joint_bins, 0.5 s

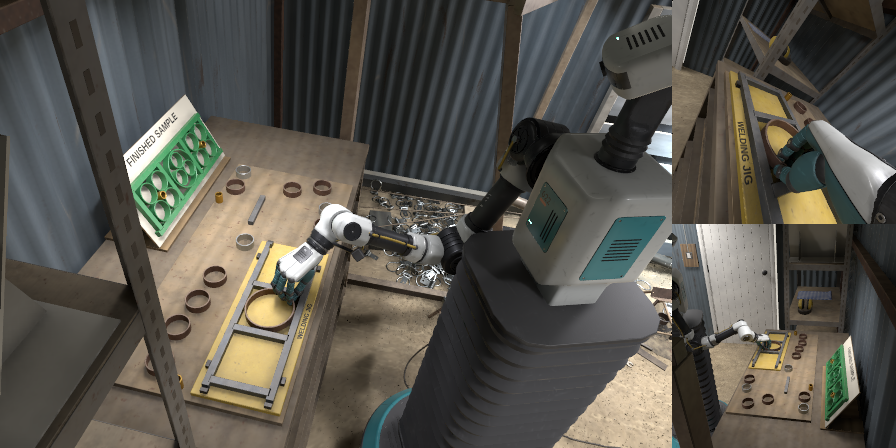R joints 12 1 101 29 -69 -33, 526 -149 49, 21 14 -97, 80 54 25, 0, tips 16 40 124, 21 53 126, 4 52 125, -12 58 121, -27 49 110. Torso joints 442. Base. Camera 602 598 959, -16 -73 -66, -99 14 9

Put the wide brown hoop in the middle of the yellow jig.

129 128 127 127 126 128 0 127 106 139 130 146 137 128 135 132 128 129 129 128 128 128 128 128 128 128
